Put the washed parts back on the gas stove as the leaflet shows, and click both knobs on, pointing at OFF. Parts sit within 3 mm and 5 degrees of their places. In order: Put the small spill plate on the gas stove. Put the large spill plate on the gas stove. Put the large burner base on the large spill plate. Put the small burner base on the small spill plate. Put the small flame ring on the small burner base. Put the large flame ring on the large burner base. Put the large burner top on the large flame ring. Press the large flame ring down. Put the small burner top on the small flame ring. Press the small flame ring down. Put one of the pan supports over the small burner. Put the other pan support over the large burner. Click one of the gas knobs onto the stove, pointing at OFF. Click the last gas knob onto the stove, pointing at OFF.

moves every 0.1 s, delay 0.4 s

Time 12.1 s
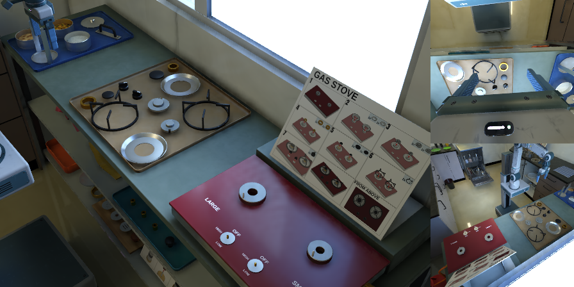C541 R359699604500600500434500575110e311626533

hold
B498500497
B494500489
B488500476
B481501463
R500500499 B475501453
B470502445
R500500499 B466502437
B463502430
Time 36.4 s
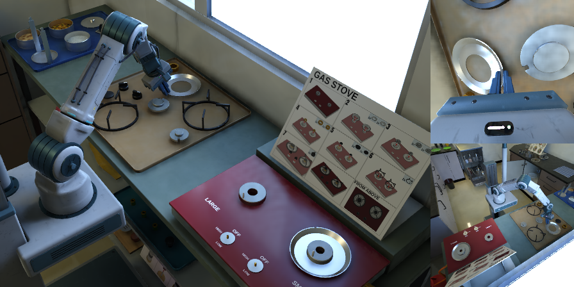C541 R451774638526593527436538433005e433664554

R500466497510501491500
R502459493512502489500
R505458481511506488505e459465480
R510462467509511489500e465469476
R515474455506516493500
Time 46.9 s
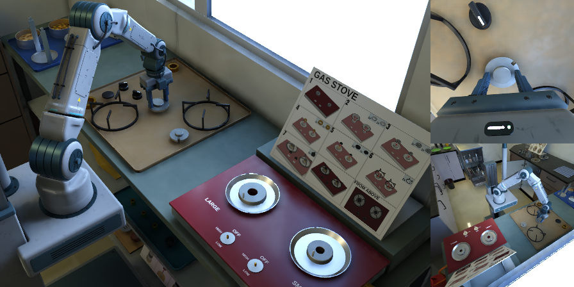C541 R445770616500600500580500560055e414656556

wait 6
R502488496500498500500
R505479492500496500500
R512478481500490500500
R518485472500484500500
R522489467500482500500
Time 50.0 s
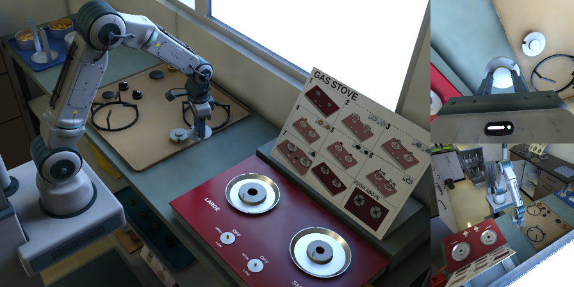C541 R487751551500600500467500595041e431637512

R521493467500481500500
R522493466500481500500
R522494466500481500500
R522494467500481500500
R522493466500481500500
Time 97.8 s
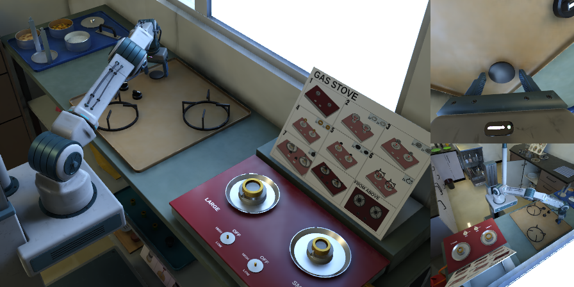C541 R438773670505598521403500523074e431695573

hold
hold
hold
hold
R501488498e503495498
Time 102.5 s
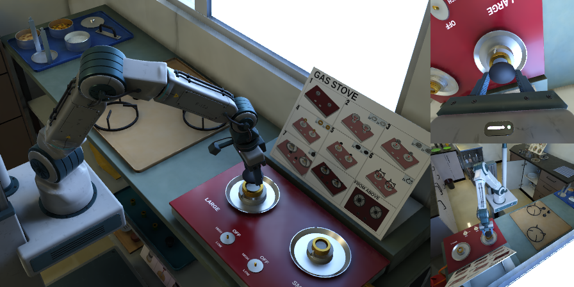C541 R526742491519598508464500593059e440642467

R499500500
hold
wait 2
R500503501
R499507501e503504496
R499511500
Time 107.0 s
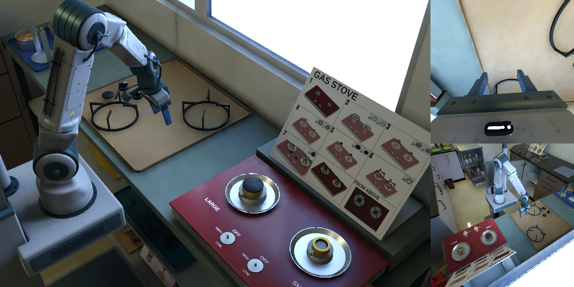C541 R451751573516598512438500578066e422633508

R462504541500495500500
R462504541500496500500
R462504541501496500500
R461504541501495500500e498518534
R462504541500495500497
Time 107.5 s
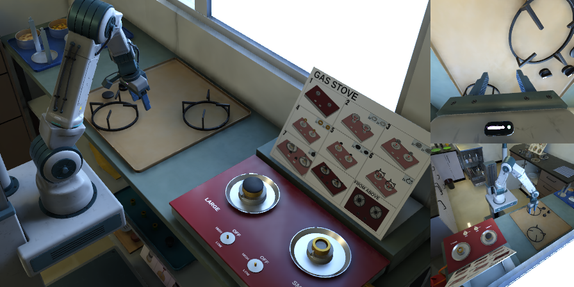C541 R432753593516598514432501573063e424637521

R462505542500496501500
R462505541500496501500
R464509538501496500500
R469514534501496500500
R479519522
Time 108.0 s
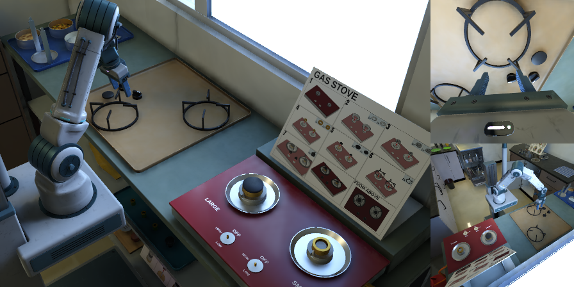C541 R412755615515598515426501568060e423646539

R491520509e498515516
R498513502
hold
hold
hold
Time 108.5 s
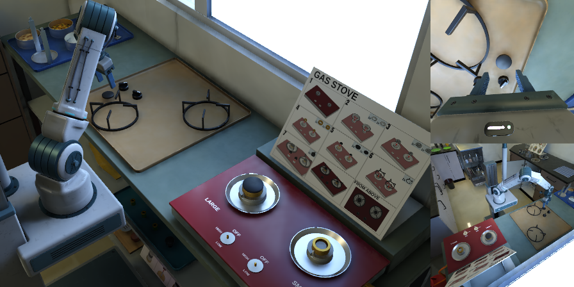C541 R395763634513598516422500563060e417659558

hold
hold
R500506500
R500512500
R500516500
R500515500
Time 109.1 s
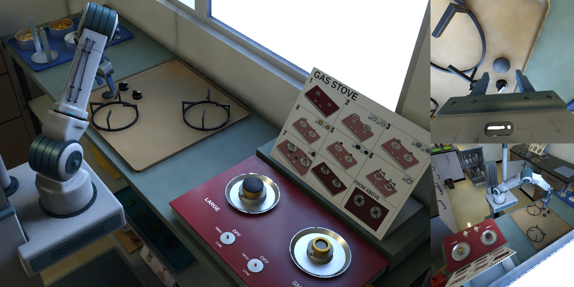C541 R395765635513598516422500563060e417660558

R500512500
R500509500
R500506499
R500504499
hold
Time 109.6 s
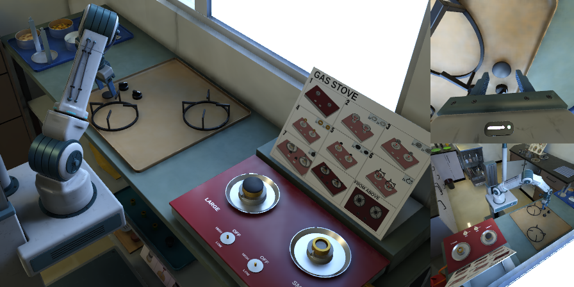C541 R395771635513598516422500563060e417662561

hold
R501499500500500500475
hold
hold
hold
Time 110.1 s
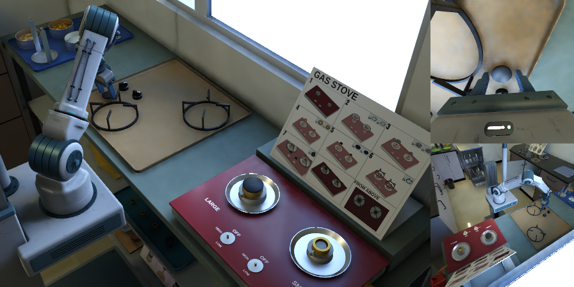C541 R395774635513598516422500563060e416663562

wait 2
R500487500
R501474499
R506461493
R513457485500502500500e508475472
R525466473500504500500e512473466
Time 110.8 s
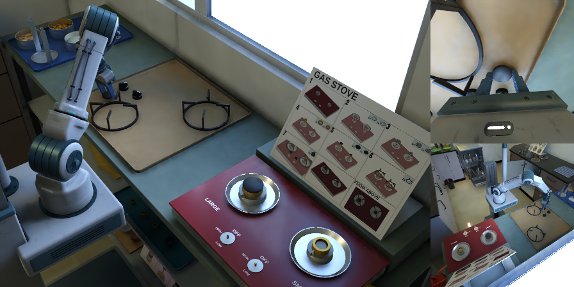C541 R395774635513598516422500563044e416663562

R534481463500506500500e512474464
R538491458499507500500
R538494457499507500500
R538494457500507500500
R538494457500506500500
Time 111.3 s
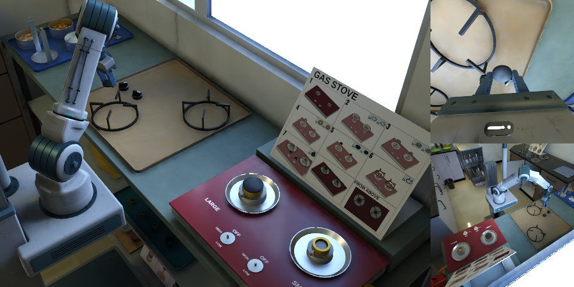C541 R400757628513598516424500565044e419652550

R538494457500506500500
R538495458499507500500e502486466
R538495458499507500500e501487467
R539495457500507500500e497488468
R538495457500507499500e494489469
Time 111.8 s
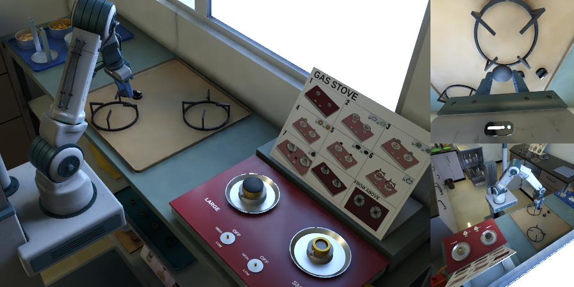C541 R420753606515598515432499574044e422640530

R538495457500507499500
R538495458499506500500
R538494457499506500500
R539494457500507500500
R538494457500507500500
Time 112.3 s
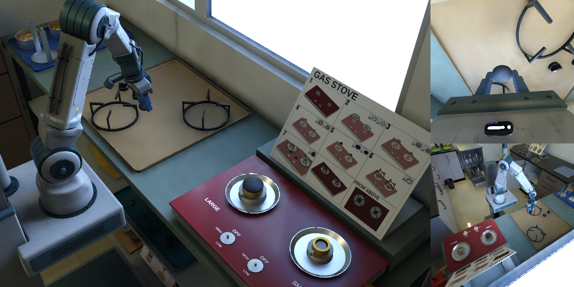C541 R441750583517598513442500582044e421633512

R538495458500507500500
R538495457500507500500
R539495457499507500500
R539495457499506499500
R538495457500506499500
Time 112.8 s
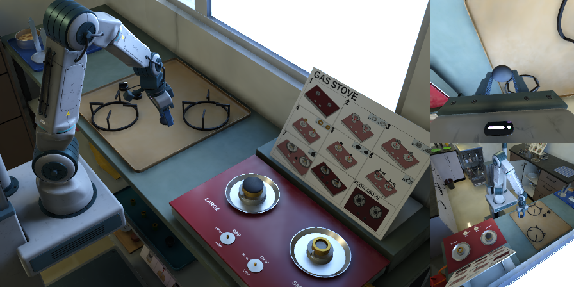C541 R461748560518598510452500588044e417630500

R538495457500507500500
R538495457500507500500e513504484
R539495458500507500500e515505483
R538494457500507499500e515505484
R538495458499507499500e516506484
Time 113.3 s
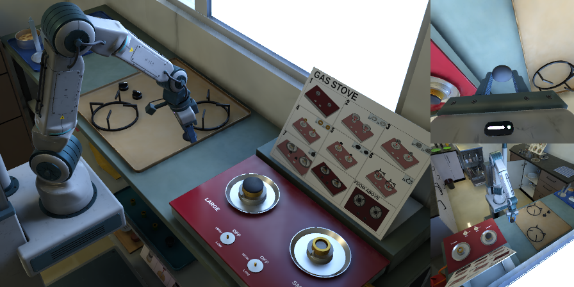C541 R481745537519598508463500593044e418630493

R538495457499507500500e517508484
R538495457500506500500
R538495457500506500500
R538495458500507499500
R539496458500507499500
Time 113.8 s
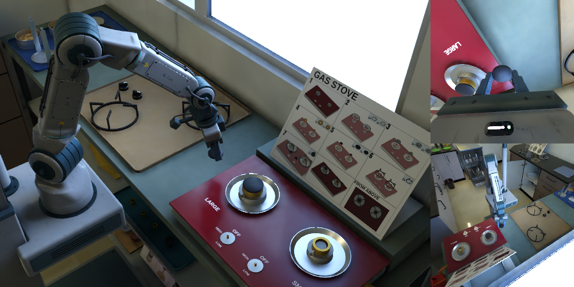C541 R503742512520598505477500597044e427633482

R538495457500507500500
R538495457499507500500
R538495457499507499500e522518481
R538495458500507499500
R538495457500507500500
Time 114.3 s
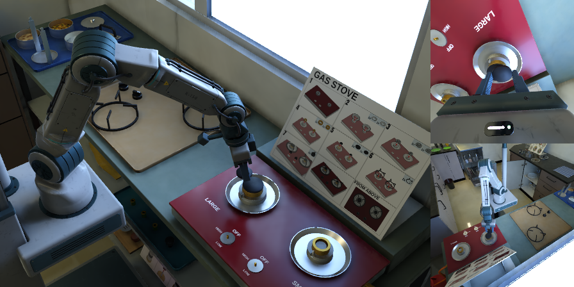C541 R521740491521598503487500599044e436638475

R538495458500506500500
R537496458499506499500
R537496457499507499500
R538496458500507500500
R537500460500506500500
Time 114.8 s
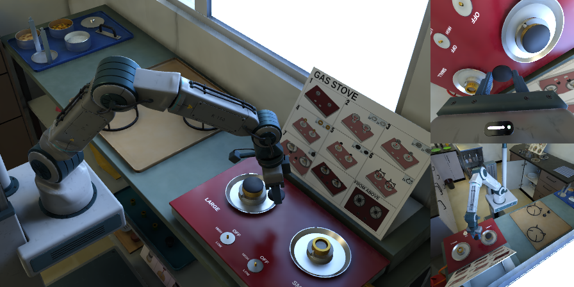C541 R543737466520598500501500600044e451651464

R533505464500506499500
R520512477
R508517492
R502512499
hold
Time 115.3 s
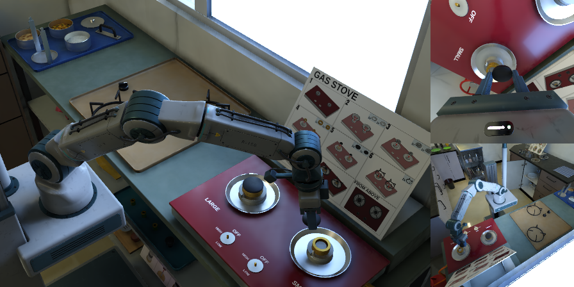C541 R563736444520598498513500599044e466671458

hold
hold
hold
hold
R499503501
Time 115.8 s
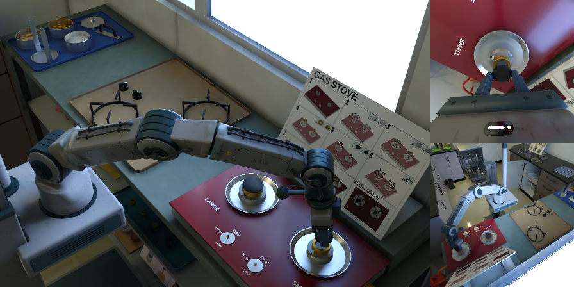C541 R567742440521598497515500599044e469675457

R499508501
R499511500
R499513500
R500512500
R500510500
hold
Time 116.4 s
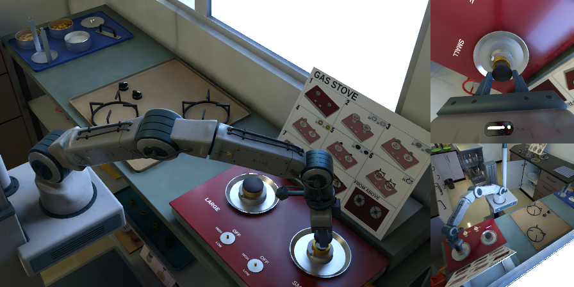C541 R566743440521598497515500599044e469675457

R499502500
hold
R500500500
R500500500500500500513
hold
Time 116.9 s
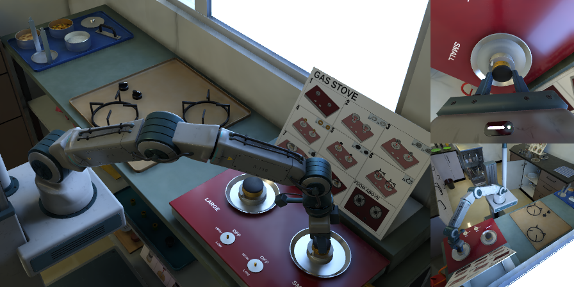C541 R566749440521598497515500599044e469676457

hold
hold
hold
hold
R497489504500499500500e496494498
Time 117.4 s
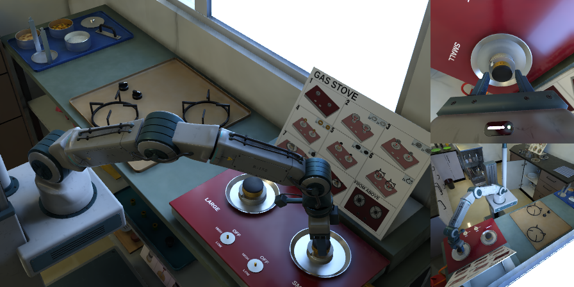C541 R566749440521598497515500599057e469676457

R491480509500498500497
R478482520500494500500
R465492532500490501500
R459498538500488502500
R458500539500488502496
R458502539500488501500
R457501540500487501500e472472507
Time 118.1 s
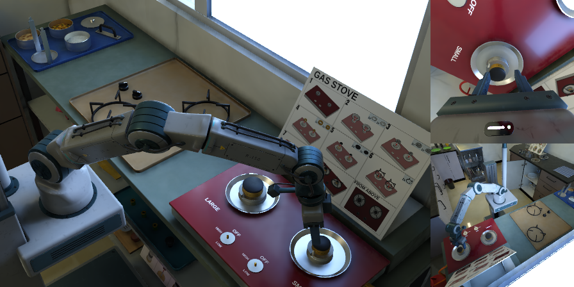C541 R558743448521598499506500600054e461664458

R457501539500487502500
R458501538501488502496
R458501540501488502500
R458501540500488501500
R458501539500488501500
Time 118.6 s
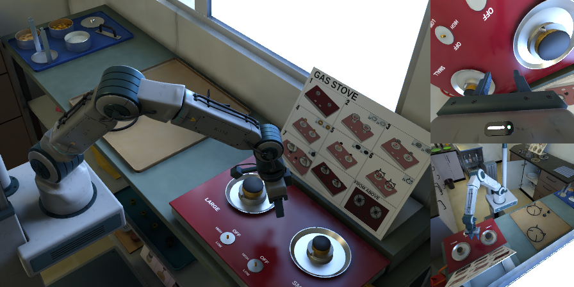C541 R538744467519598502486501599050e449650462

R458501539500488502496
R458501539500487502500
R458501539500487501500
R458501539500488501500e479489514
R458501539500488501496e480490514
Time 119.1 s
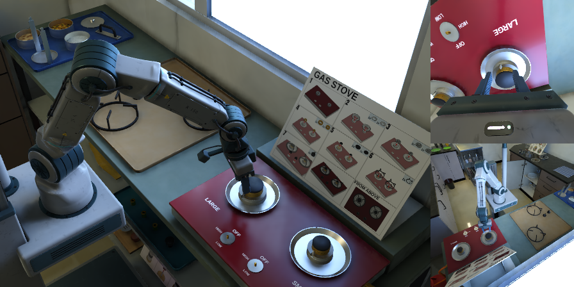C541 R513745490516599506462500593042e433637471

R458502538499488502500e481491515
R458501539499488502500
R458501540500488501500
R458501539500487501496
R458501539500487501500
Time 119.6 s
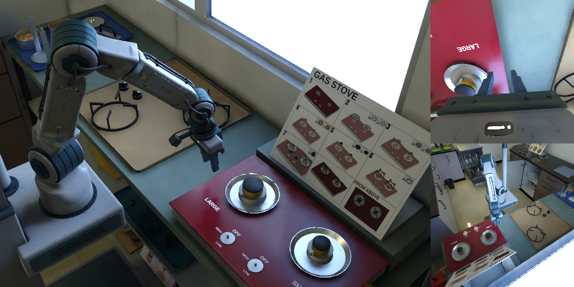C541 R493746509513599508444500583038e424632478

R458501539499488501500
R458502539499488501500
R458502539500488501496
R459501539500488501500
R458501539499488501500
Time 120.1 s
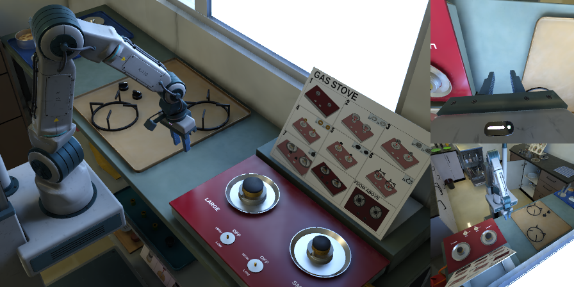C541 R471746530509599509427500568034e413628487

R458502539499488501500
R459502539500488501496e513503506
R459502539500487501500e518504508
R459501538499488501500
R458502539499488501500
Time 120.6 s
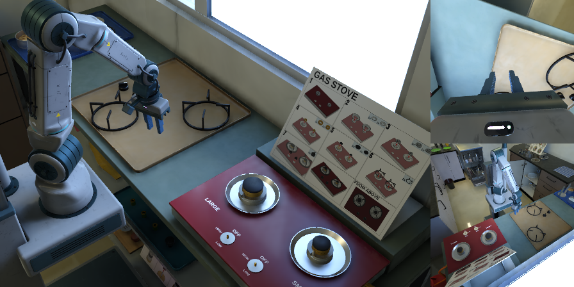C541 R448747550506599509413501550030e408627494

R458502539500488501496
R458502538499488501500
R458502538499488501500
R461507537499488501500
R465512532500490500500e515517538
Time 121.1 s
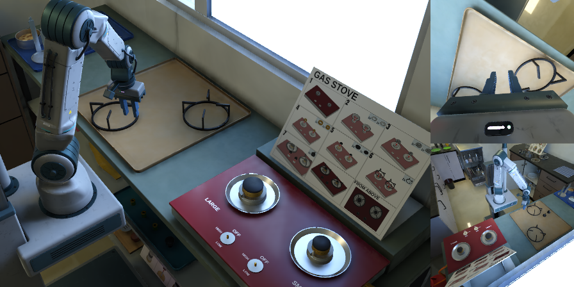C541 R426748571503600508404501529022e416630501

R477518521500493500500e512516532
R489520509500497500497
R498513502500499501497
R500504500
hold
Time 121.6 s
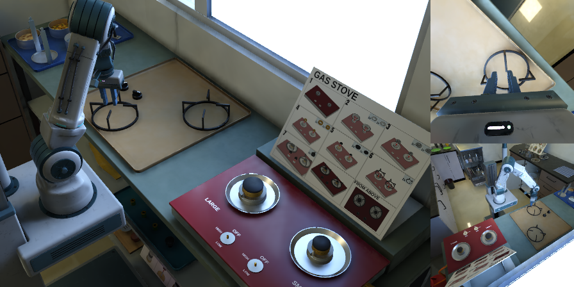C541 R406752590501600507400501510022e424636519

hold
R500500500
hold
hold
R500506500
R500511500
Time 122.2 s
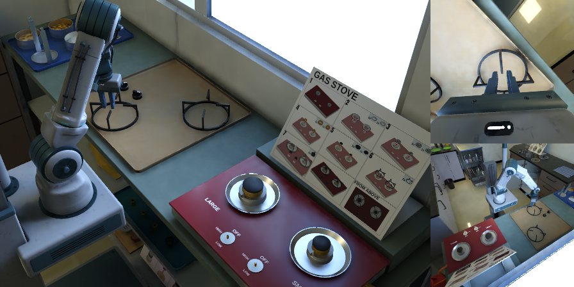C541 R405756591500600507400500508019e426640525

R501514500
R500513500
R500511499
R500509500
R501506500
R500503500
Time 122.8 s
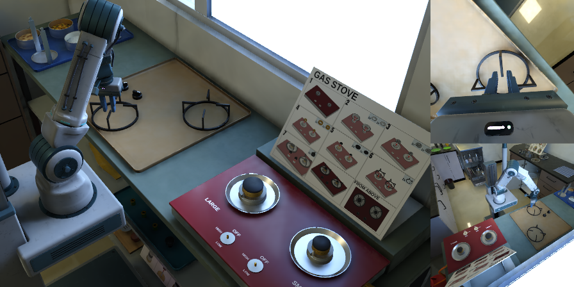C541 R405761591500600507400500508019e427641528

hold
hold
R500500500500500499481
hold
hold
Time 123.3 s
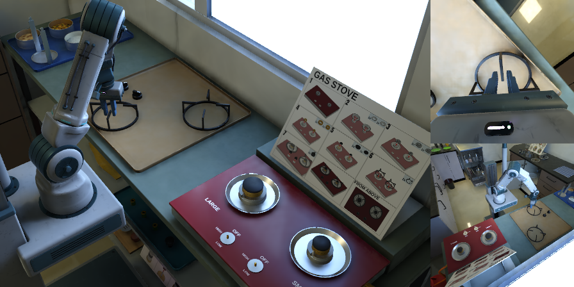C541 R405764591500600507400500508019e428643531

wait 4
R501500499
hold
hold
hold
R502488499
R504475496500501500500
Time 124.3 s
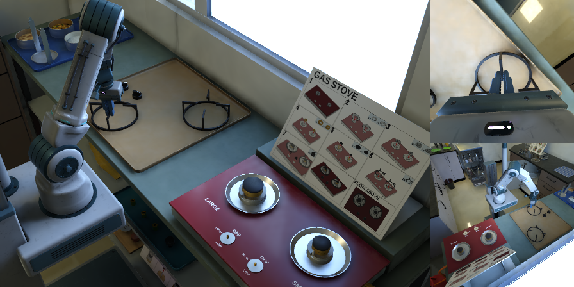C541 R405764591501600507400500508006e427643531

R512465489501504500500
R521462480501506500500
R531470470501509500500e487480453
R536482464501511500500
R539489462500512500500
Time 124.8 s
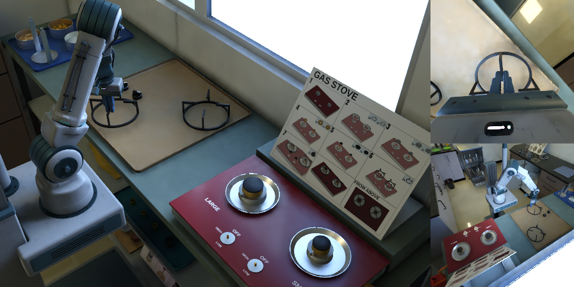C541 R408756589501600506401500510006e425638523

R539490461500512500500
R540491461500512500500
R540491461500513499500
R540491461500512499500
R540490461500512499500
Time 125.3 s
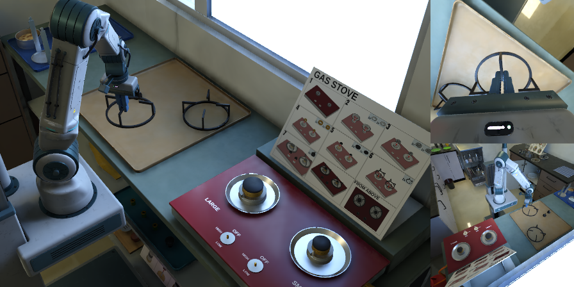C541 R424747573502600506404500527006e419631505

R540491461500512499500
R540491461500512499500
R540491461500512500500
R540491461500512500500
R540491461500512499500
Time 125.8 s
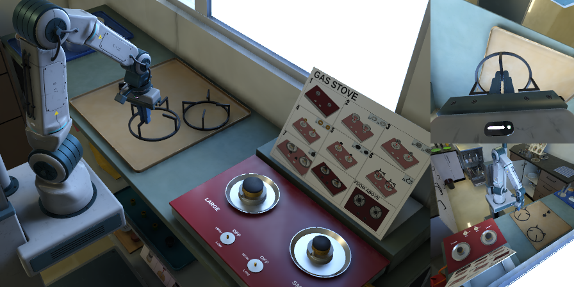C541 R445742552503600506412500548006e403627496

R540491461500512499500
R539491461500512499500
R540491461501512499500
R540491461500512499500
R540491461500512500500e523505479
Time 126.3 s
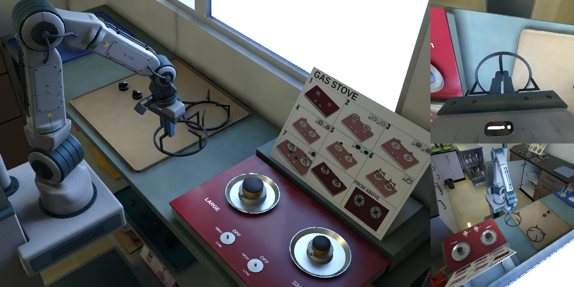C541 R465738531504600505425500566006e401626494

R540491461500513500500
R540491461500513499500
R539491462500512499500
R539491462500511499500
R540491461500512499500
